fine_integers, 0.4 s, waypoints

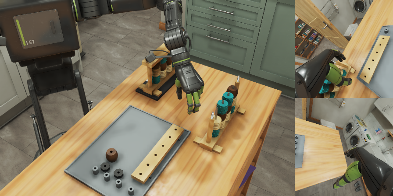R 580 -179 341, 0 0 -100, 100 0 0, 96, tips 15 -12 123, 21 106 124, 4 106 125, -13 107 122, -28 104 102. L 564 420 184, 1 3 -100, -99 -10 -1, 66, tips 15 -6 124, 24 -87 125, 7 -88 125, -10 -40 66, -22 -39 60. Base. Camera 1302 27 938, -71 24 -66, 34 94 -2
57973,-17924,34102,-22205,-22205,54,9600,1493,-1202,12307,2111,10563,12425,394,10632,12533,-1255,10667,12163,-2815,10435,10223,56432,41976,18379,-23147,20873,165,6626,1475,-596,12449,2373,-8693,12534,665,-8751,12530,-981,-4005,6584,-2166,-3922,5953,0,0,0

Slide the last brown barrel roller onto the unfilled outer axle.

57971,-17941,34106,-22202,-22203,56,9600,1492,-1201,12307,2113,10562,12425,393,10631,12533,-1256,10666,12164,-2816,10434,10224,56188,28084,14124,-24064,20076,-37,6652,1482,-607,12451,2371,-8713,12533,661,-8787,12525,-985,-3996,6572,-2148,-3927,5912,2,1,1
